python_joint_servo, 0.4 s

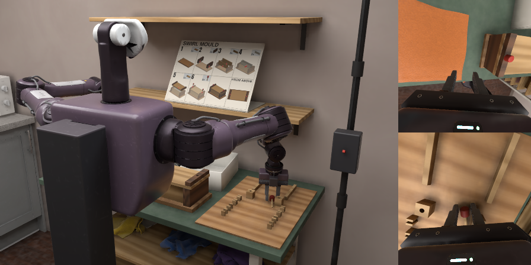R joints 92 25 -123 54 -57 18 -74, 642 -259 881, 10 3 -99, 33 -94 0, 29. L joints 118 71 -122 88 -81 24 -76, 470 409 1023, 0 -26 -97, -4 -96 26, 38. Torso joints 777. Base. Camera -697 -656 1588, 84 46 -30, 48 -88 0
right.servo_j([1.599, 0.436, -2.153, 0.939, -0.999, 0.315, -1.295])
right.gripper.move(0.029)
left.servo_j([2.055, 1.234, -2.122, 1.533, -1.414, 0.410, -1.331])
left.gripper.move(0.038)
torso.move(0.777)
base.move(0.000, 0.000, 0.000)

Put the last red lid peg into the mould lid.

right.servo_j([1.598, 0.435, -2.154, 0.939, -0.999, 0.314, -1.295])
right.gripper.move(0.001)
